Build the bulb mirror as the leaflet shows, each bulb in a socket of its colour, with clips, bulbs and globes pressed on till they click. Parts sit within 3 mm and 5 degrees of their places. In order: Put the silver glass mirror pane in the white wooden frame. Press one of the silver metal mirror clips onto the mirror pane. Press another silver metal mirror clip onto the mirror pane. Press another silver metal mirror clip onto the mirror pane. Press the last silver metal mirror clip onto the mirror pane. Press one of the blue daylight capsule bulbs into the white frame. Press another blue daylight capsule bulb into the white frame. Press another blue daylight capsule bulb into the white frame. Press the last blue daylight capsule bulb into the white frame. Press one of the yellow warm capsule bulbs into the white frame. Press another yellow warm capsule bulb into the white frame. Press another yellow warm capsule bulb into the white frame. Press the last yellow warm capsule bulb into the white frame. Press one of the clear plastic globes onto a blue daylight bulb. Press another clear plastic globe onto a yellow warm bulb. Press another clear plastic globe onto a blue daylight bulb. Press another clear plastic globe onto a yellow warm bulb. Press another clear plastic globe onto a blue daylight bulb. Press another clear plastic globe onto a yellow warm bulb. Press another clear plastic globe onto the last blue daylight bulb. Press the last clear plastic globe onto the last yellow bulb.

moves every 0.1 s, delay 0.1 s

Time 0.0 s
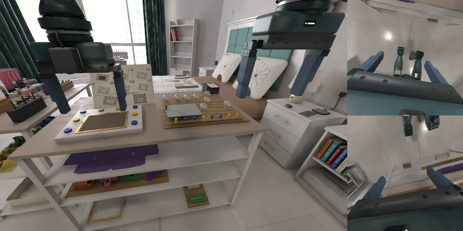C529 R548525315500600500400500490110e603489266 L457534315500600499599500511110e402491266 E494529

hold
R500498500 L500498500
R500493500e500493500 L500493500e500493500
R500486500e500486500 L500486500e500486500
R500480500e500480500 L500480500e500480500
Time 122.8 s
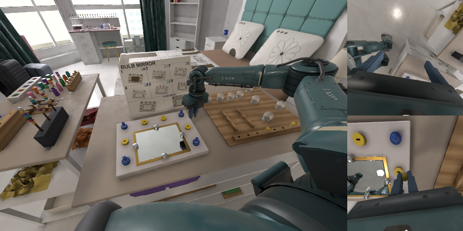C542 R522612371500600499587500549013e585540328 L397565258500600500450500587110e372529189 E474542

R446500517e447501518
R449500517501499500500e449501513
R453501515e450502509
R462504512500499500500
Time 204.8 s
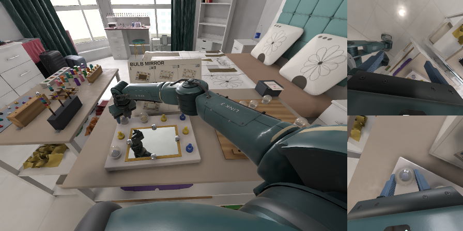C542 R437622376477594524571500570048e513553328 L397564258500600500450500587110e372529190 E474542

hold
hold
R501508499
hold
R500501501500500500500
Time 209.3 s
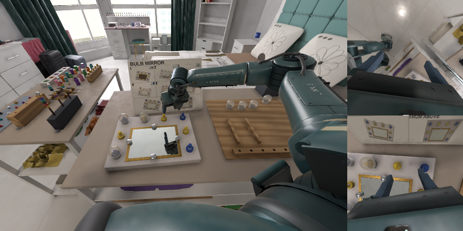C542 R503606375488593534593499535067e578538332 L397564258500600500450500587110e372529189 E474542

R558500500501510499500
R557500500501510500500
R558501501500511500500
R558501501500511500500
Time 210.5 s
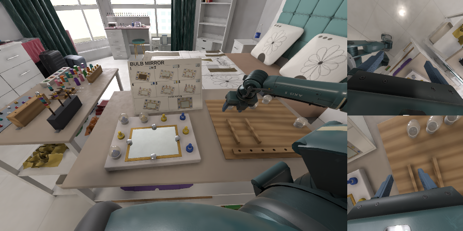C542 R576606374505592538600498491067e618542295 L397564258500600500450500587110e372529189 E474542

R558500500500510500500e509505477
R558500500501511499500e507504479
R557500500501511499500e505503483
R558500500501510500500
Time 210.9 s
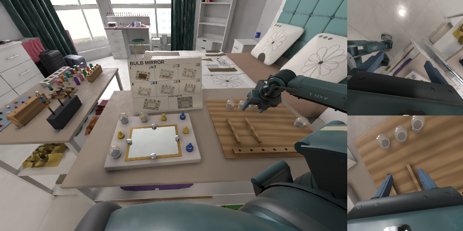C542 R601606374511592538597499476067e623542285 L397563258500600500450500587110e372529189 E474542

R559500499501510500500 L500501500
R558500499501511500500
R557500499501511500500
R558500499501510499500e500503499
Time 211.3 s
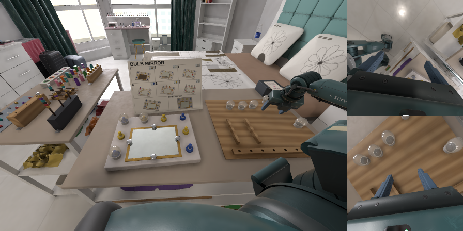C542 R625606373516592537592499461067e624544280 L397564258500600500450500587110e372529189 E474542

R558500499501510499500e499504502
R558500499501511500500
R557502499501511500500
R553504499501510499500
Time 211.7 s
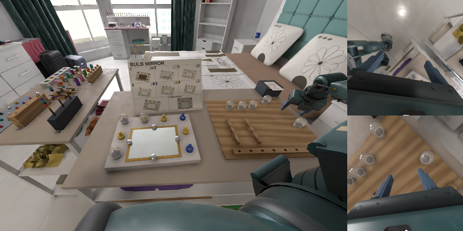C542 R649607373521591535585500448067e624545281 L397564258500600500450500587110e372529189 E474542

R544509500500508500500
R533514500500506500500
R520516501
R510516500
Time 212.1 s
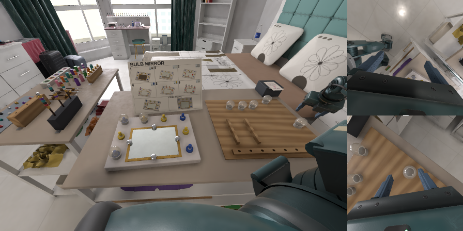C542 R668610372525591533579500438067e621544289 L397565258500600500450500587110e372529189 E474542

R503510500
hold
R499500500500501500500
hold
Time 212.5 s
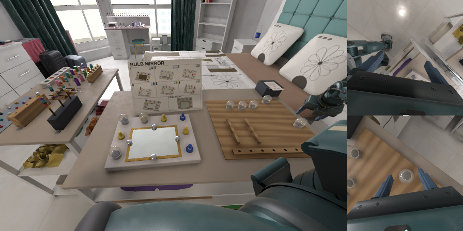C542 R671614372526591533578500438067e620543292 L397565258500600500450500587110e372529189 E474542

hold
hold
R500509500
R499517499
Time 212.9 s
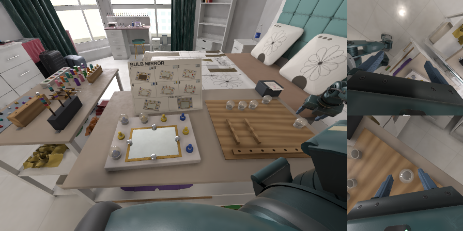C542 R671614372526591532578500437067e620543292 L397565258500600500450500587110e372529189 E474542

R498522500
R498523499
R499521499500499499500
R499518499
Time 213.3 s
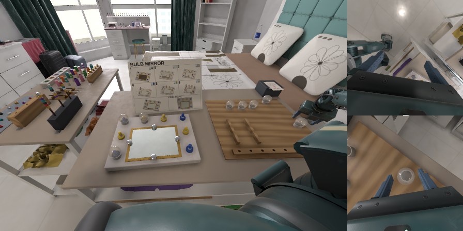C542 R670622372526591533578500437067e618544296 L397565258500600500450500587110e372529189 E474542

R500510500
R500503500
hold
R499500500500500500467
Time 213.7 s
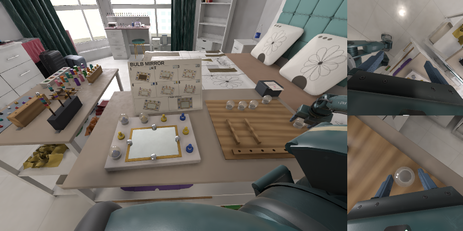C542 R670627371527591533578499438067e616544298 L397565258500600500450500587110e372529189 E474542

hold
R500500500
hold
hold
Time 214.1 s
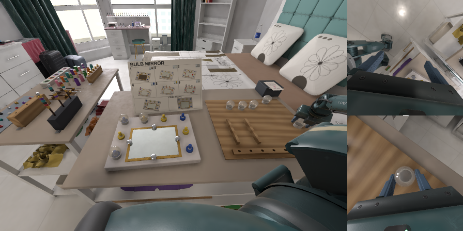C542 R670627372527591533578499438049e616544298 L397565258500600500450500587110e372529189 E474542

hold
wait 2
R499486500500500501500
R498471500
R491459498
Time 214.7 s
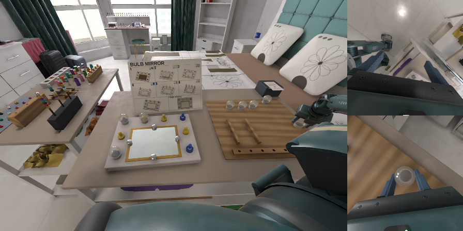C542 R670625371526591533578499438048e617544297 L397565257500600500450500587110e372529189 E474542

R481458498501499500500
R465467497501496499500
R451482496500494499500
R443494495500494500500
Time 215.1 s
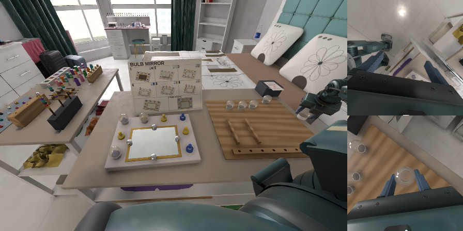C542 R662610371526591534579500439048e623543283 L397565258500600500450500587110e372529189 E474542

R441500495499494501500
R441502494499494501500
R441502494499494501500
R442502494499494501500
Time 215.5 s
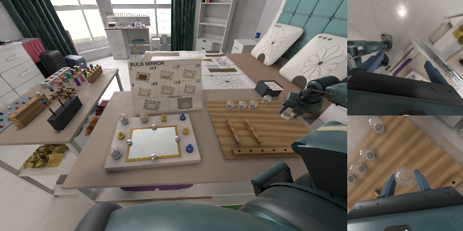C542 R637608369523590536584500446048e625542276 L397565258500600500450500587110e372529189 E474542

R441501495500494501500
R441501494500494500500
R442501494499494500500
R443501494499494501500
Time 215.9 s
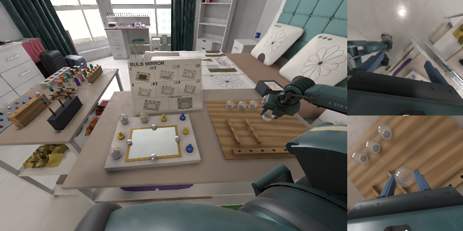C542 R613608367520590538588500453048e625541277 L397565258500600500450500587110e372529189 E474542

R442501495500494501500e495502518
R441501494500494500500e492503522
R442500494499495500500e490502526
R443500494499495501500
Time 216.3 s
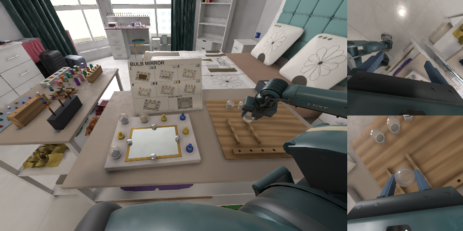C542 R589608365517590539592500461048e623541285 L397564257500600500450500587110e372529189 E474542

R442501494500494501500
R443501495500494500500
R442500494499494500500
R442500494499494501500e475501539
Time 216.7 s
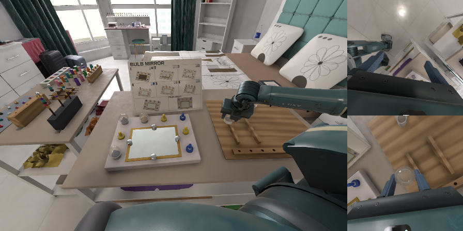C542 R564608363513590540595500469048e617542298 L397564258500600500450500587110e372529189 E474542

R442500494500494501500e470499539
R443500495500495500500
R443500494500495500500
R442500494500494501500
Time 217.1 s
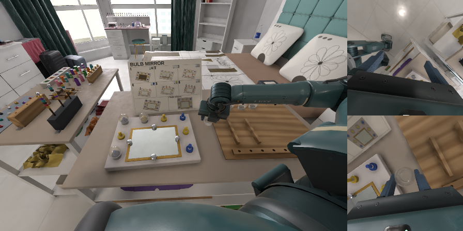C542 R540608361510591541597500476048e604542315 L397564258500600500450500587110e372529189 E474542

R442500494500494501500
R442500494499494500500e450500530
R443500494499494500500
R443499494500494501500
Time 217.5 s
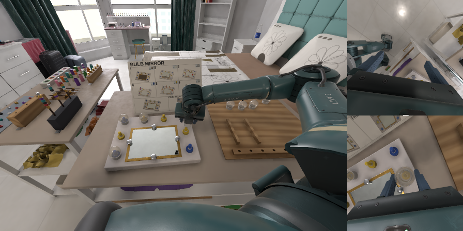C542 R516608358506591542599500484048e585543329 L397564258500600500450500587110e372529189 E474542

R443500494500495501500
R443500494500495500500
R442500494500494500500
R443500494500494501500e449499505
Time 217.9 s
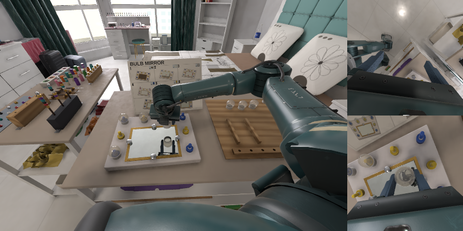C542 R491608356503591542600500492048e563544336 L397564258500600500450500587110e372529189 E474542

R442500494500494501500e447501501
R443499494500494501500e447503497
R444500494500494500500e450502494
R447500495500495501500
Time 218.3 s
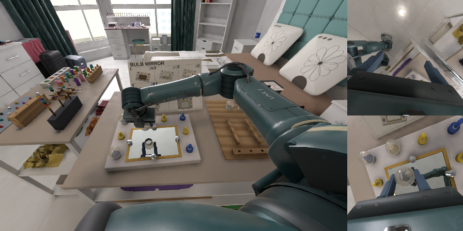C542 R467609354499591542600500501048e541546337 L397565258500600500450500587110e372529189 E474542

R453501495501495501500
R460500496500495501500
R469502496500496500500
R479503498
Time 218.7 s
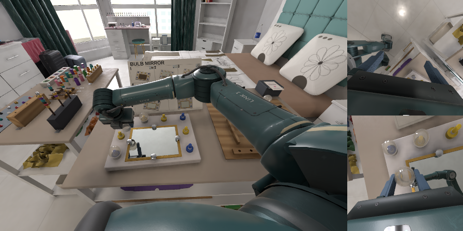C542 R447608352496591542600501508048e523546333 L397564258500600500450500587110e372529189 E474542

R488503499
R495502500
hold
hold
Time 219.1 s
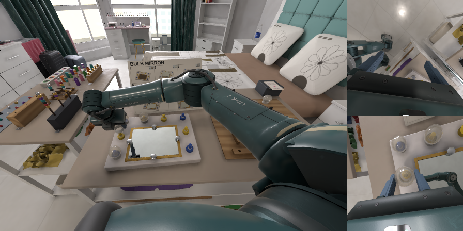C542 R440609352495591542600501510048e517547330 L397564258500600500450500587110e372529189 E474542

hold
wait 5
R500507500
R499514501
R499518500
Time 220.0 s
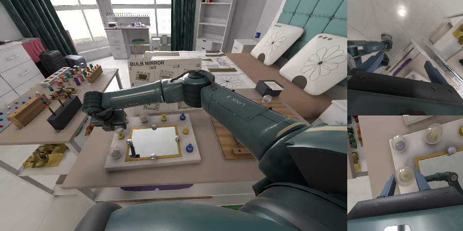C542 R440611352495591542600501510048e517547330 L397564258500600500450500587110e372529189 E474542

R499518500
R499516500
R499514500
R500512500
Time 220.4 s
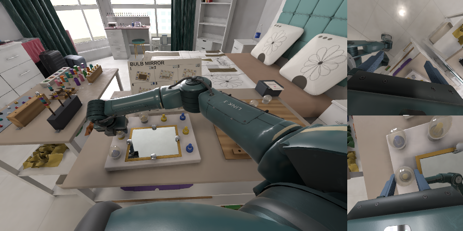C542 R440618352495591542600501510048e516551329 L397564258500600500450500587110e372529189 E474542

R500511500
R500507500
hold
hold
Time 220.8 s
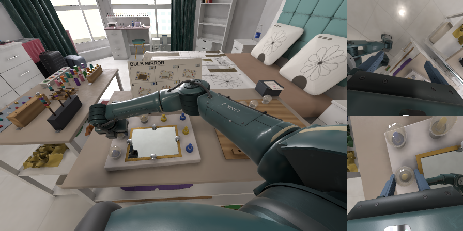C542 R440621352495590542600501510048e515553328 L397564258500600500450500587110e372529189 E474542

R501508500
R502512500
R503516500
R504520500
R504520500
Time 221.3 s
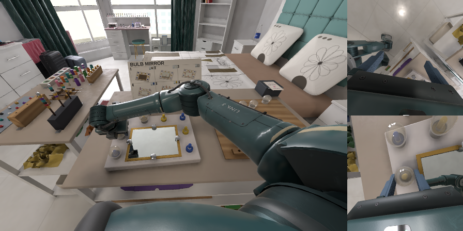C542 R439622352494590544599501510048e515554329 L397564258500600500450500587110e372529190 E474542

hold
hold
R503510501
R502502501497501498516
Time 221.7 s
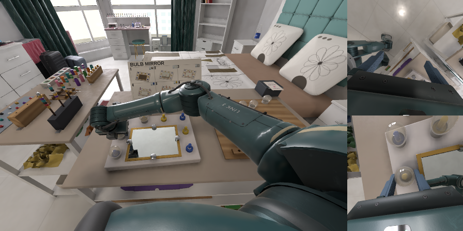C542 R439622352493590544599502510048e515554329 L397564258500600500450500587110e372529190 E474542

R501500501
hold
hold
hold
